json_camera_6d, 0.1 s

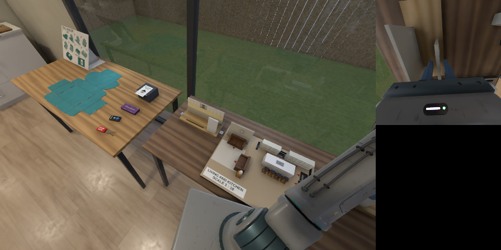R 756 280 612, 0 62 78, -54 66 -53, 25. Base. Camera 777, 0 -63 -78
{"arm": {"position": [0.756, 0.280, 0.612], "rotation": [0.841, 0.423, -0.337, -0.541, 0.656, -0.526], "gripper": 0.025}, "base": [0.000, 0.000, 0.000]}

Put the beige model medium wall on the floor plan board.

{"arm": {"position": [0.756, 0.292, 0.627], "rotation": [0.841, 0.422, -0.338, -0.541, 0.657, -0.526], "gripper": 0.025}, "base": [0.000, 0.000, 0.000]}
